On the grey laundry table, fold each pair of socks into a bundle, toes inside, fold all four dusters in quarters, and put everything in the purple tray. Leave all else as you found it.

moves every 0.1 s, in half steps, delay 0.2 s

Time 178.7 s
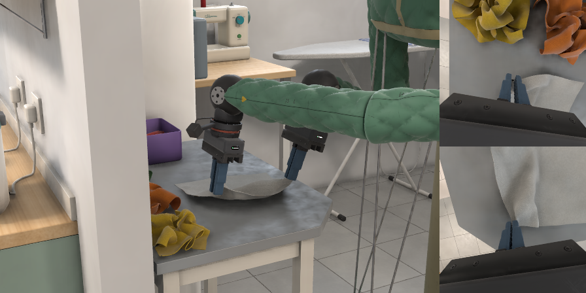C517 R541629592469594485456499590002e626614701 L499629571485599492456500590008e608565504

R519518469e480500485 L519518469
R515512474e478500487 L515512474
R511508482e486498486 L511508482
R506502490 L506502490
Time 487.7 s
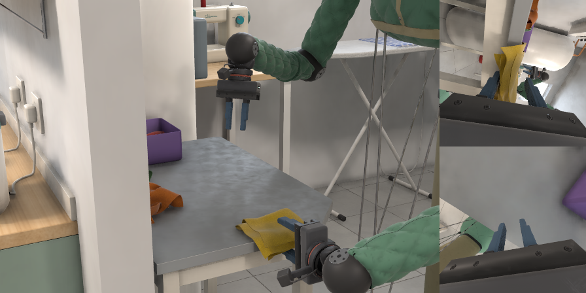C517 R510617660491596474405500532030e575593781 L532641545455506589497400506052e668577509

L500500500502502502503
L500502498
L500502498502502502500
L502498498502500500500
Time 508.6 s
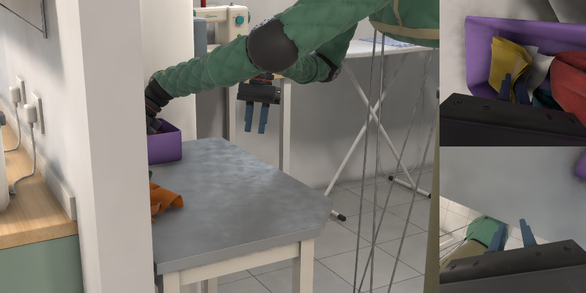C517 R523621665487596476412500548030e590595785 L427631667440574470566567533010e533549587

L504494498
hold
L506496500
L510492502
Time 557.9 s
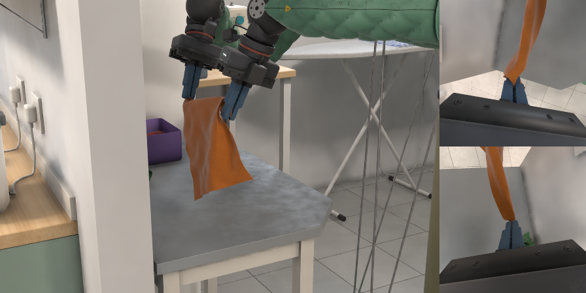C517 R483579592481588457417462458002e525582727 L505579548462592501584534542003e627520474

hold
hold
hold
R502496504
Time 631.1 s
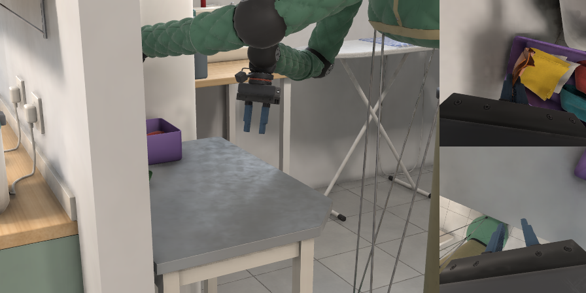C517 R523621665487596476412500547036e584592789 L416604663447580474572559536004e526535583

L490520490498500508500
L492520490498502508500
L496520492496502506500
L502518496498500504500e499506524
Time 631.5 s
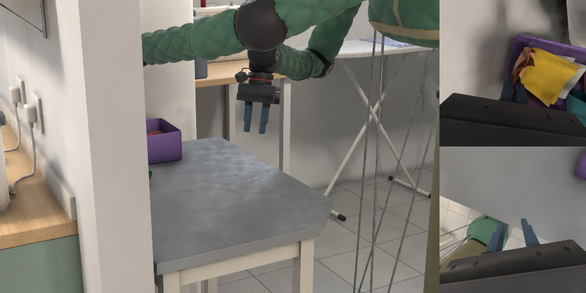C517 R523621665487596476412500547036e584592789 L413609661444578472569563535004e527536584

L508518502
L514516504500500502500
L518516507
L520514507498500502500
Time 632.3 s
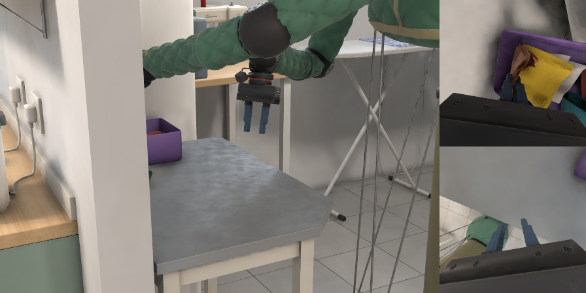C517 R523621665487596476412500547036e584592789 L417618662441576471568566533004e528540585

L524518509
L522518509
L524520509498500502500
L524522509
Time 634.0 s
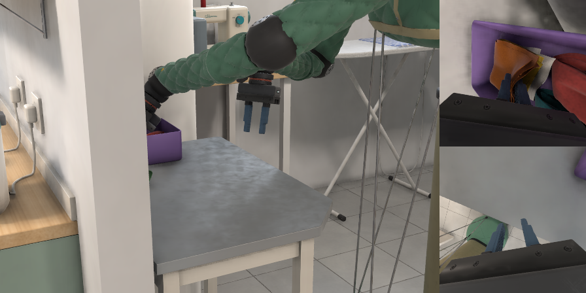C517 R523621665487596476412500547036e584592789 L427628667440574470566567533010e532547587

hold
hold
L504494498
L508492500
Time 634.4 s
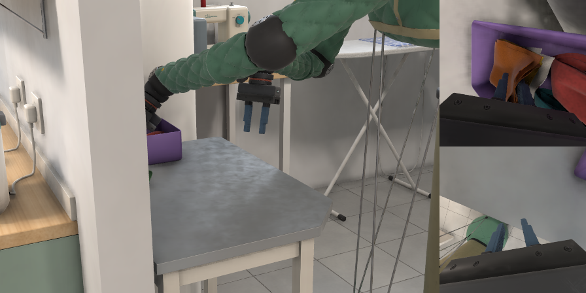C517 R523621665487596476412500547036e584592789 L427628667440574470566567533020e532547587

L512492502
L516490507
L520486509
L524484509
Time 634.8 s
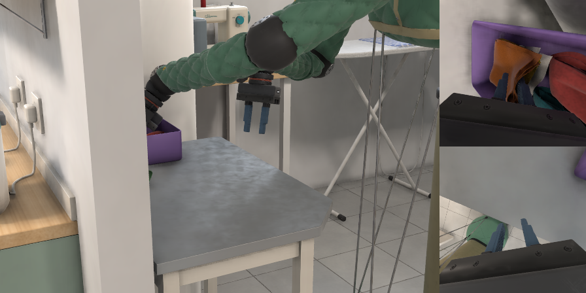C517 R523621665487596476412500547036e584592789 L428628668440574470566567533020e532547586

L524482509
L520482507
L514480506
L510478502500500498500
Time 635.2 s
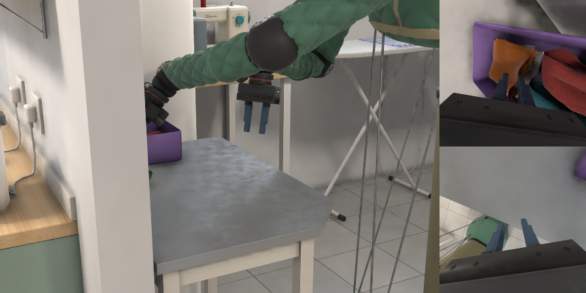C517 R523621665487596476412500547036e584592789 L433625670440574470566567533020e532547584

L508474500502500494503
L506470498504500494500
L504466498504500494500e490484500
L506462498502500494500
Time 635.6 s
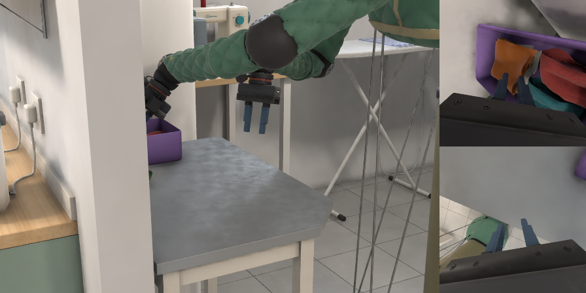C517 R523621665487596476412500547036e584592789 L435620671442576471568565534023e532546583

L504458498502500494500
L504460498502500494500
L504460498504500492500
L506458490504500490503
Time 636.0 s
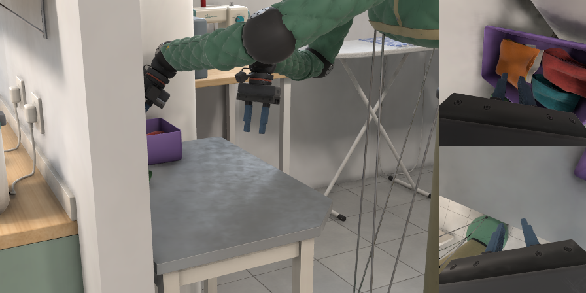C517 R523621665487596476412500547036e584592789 L435614670444578473570562535023e530543580

L507456480506500486504
L507454468508500486500
L507452458508500486500
L510452454507500484500e499478464
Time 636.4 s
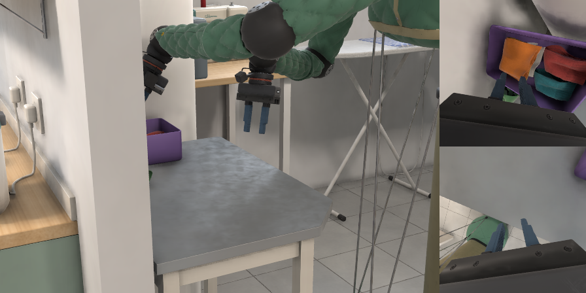C517 R523621665487596476412500547036e584592789 L436604668452584476576554537027e530540576

L510456456507500484503e499478468
L509464464506500486500e501486476
L507472472506500486500e501492484
L505482484
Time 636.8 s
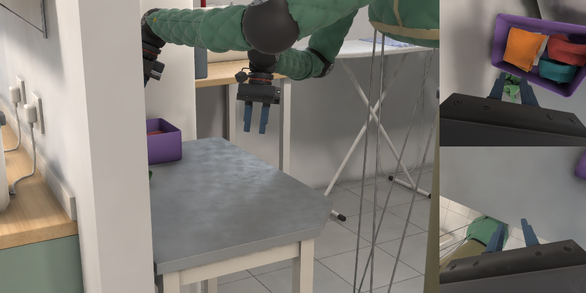C517 R523621665487596476412500547036e584592789 L437595659461590481581543540030e530535566

L502492494502500496500
hold
hold
L504496498
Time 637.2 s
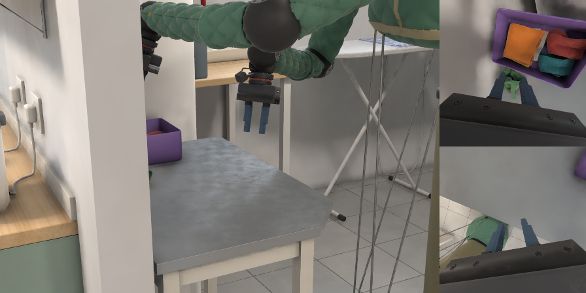C517 R523621665487596476412500547036e584592789 L438593656466593483583538541030e530534563

hold
hold
L504498498
hold
hold
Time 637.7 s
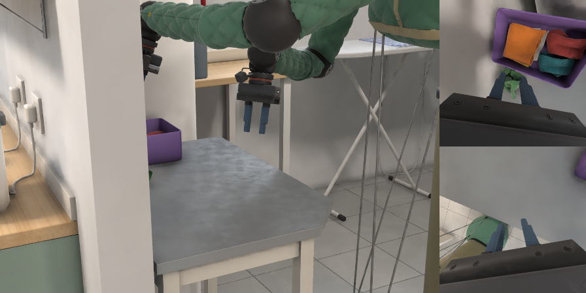C517 R523621665487596476412500547036e584592789 L438593656466593483583538541030e531534563

hold
L511498484502500498500
L517502471506500494503
L521506461506500492500
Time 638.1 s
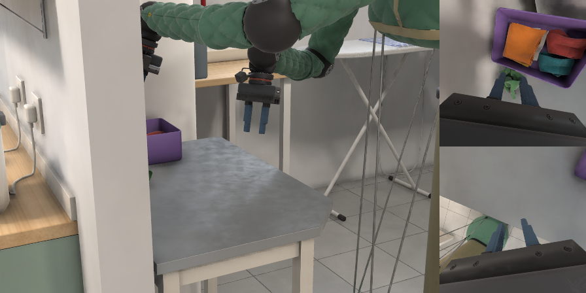C517 R523621665487596476412500547036e584592789 L438593656466593484583537541030e531534563

L526506455506500492504
L528506453506502494500
L528508449508502494500
L530510449508500492500
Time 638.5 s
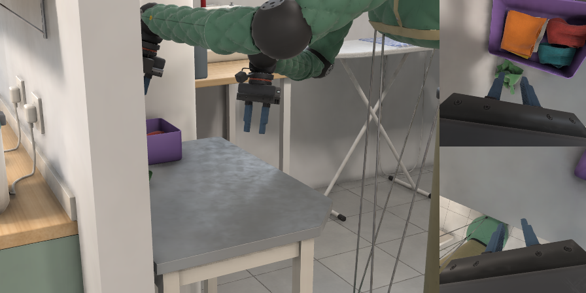C517 R523621665487596476412500547036e584592789 L442595647471595488585531542034e534536555

L530512449506500492503e523506461
L526512455506500492500
L523514457506500492500
L523518461506502492500
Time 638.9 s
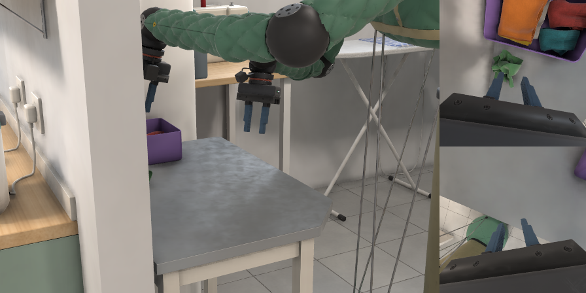C517 R523621665487596476412500547036e584592789 L448597638475597493587525543037e541538544

L521522463506502494500
L519528465506500494500
L519534467504500492500
L521538467504500492500
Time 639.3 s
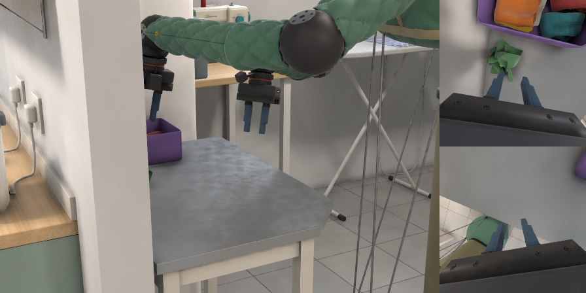C517 R523621665487596476412500547036e584592789 L452602629481598498588518544037e546540537

L519538469506500494500
L515536473506500494500
L515532475506500492500
L513526478506500494500
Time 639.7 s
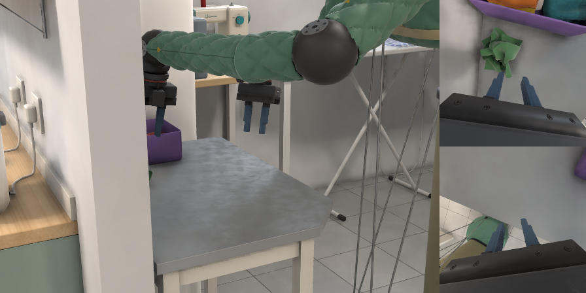C517 R523621665487596476412500547036e584592789 L456611622486599502589512544037e552544532

L511518484504500494500
L508510492
hold
hold
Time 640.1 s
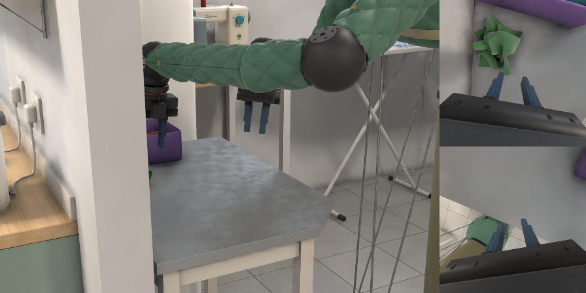C517 R523621665487596476412500547036e584592789 L458616619491599505589506544037e555547530

hold
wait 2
L500498498
hold
L502496500
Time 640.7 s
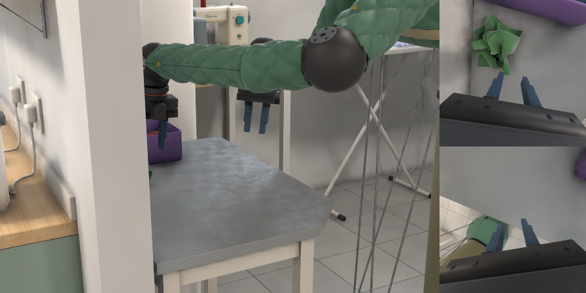C517 R523621665487596476412500547036e584592789 L458617618491599505589506544037e555547530

hold
hold
L500506498502490500500
L496514496502478498500e498510514
L494520494502474496500e495512518
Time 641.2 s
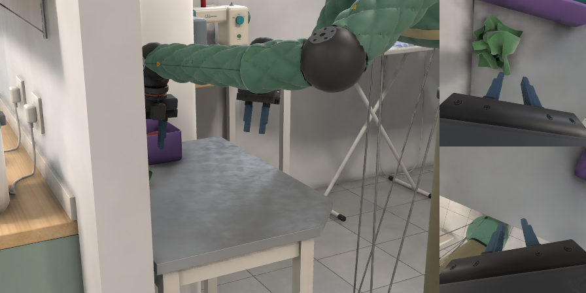C517 R523621665487596476412500547036e584592789 L458617619491599505589506545037e555547530

L492522492502474498500
L494526492502474498500
L494526492502474498500
L496526494502474498500
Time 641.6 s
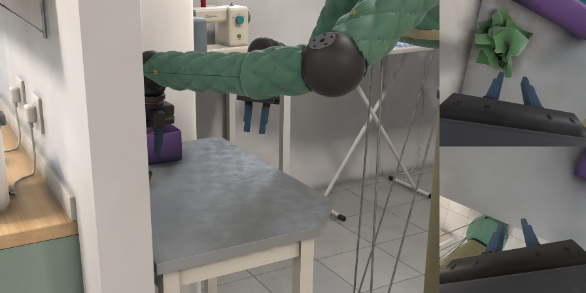C517 R523621665487596476412500547036e584592789 L456622617492600505579503561037e555550532

L498524496502478498500
L498524498502484498500
L500524498502492500500
L502524498
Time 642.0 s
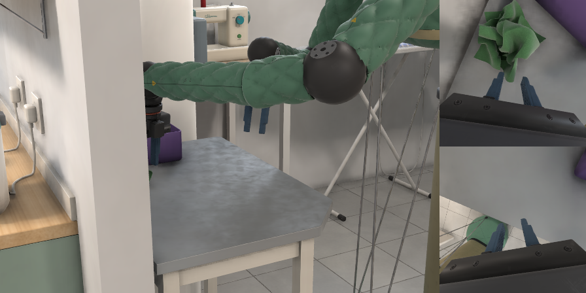C517 R523621665487596476412500547036e584592789 L454628616493600505567500574037e556554535

L502522498500498500500
L502516500500496500500
L502510498
hold
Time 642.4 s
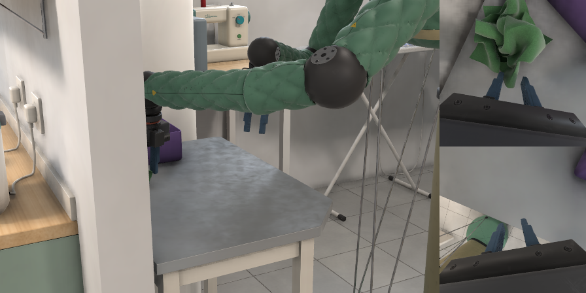C517 R523621665487596476412500547036e584592789 L454633616493600506565500576037e557557537

L502498498
L502498498500500502490
hold
L502498498
hold
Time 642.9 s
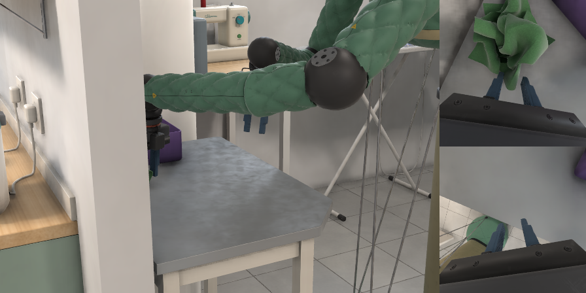C517 R523621665487596476412500547036e584592789 L454635616493600506564500577037e557557538

L502498498500500500490
hold
L500496498500500500491
L500496498
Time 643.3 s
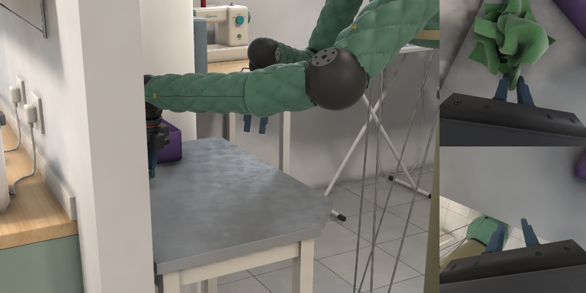C517 R523621665487596476412500547036e584592789 L454635616493600506564500577017e558558538

L500498498500500500503
L502498498
hold
L502496498500500500495
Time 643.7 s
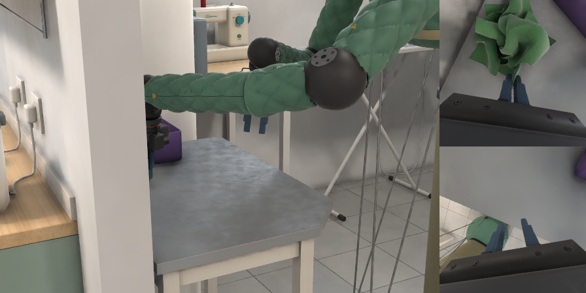C517 R523621665487596476412500547036e584592789 L454635616493600505564500577006e557557538

hold
hold
hold
hold
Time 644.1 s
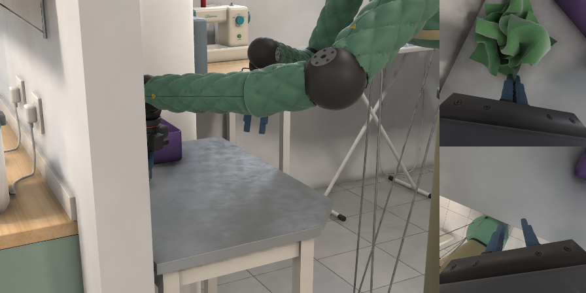C517 R523621665487596476412500547036e584592789 L454635616493600505564500577003e557557538

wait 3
L508490494502502502500
L514480490502504504500
L521476485504506504500
L522474487504506504500e511490476
L525478483504506502500
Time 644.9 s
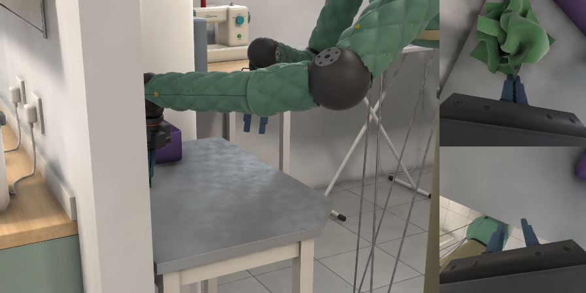C517 R523621665487596476412500547036e584592789 L455633615491599507565501576003e559557535

L525482483504506502500
L527492479502506502500
L529494477
L533498473500502500500
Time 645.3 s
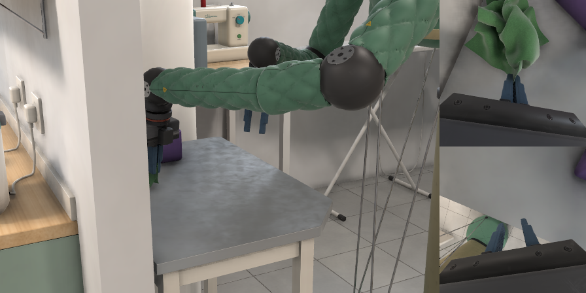C517 R523621665487596476412500547036e584591789 L460629611490599509569500573003e563555528

L535498469502502500500
L539498465
L541496463500502500500
L543496461500502500500
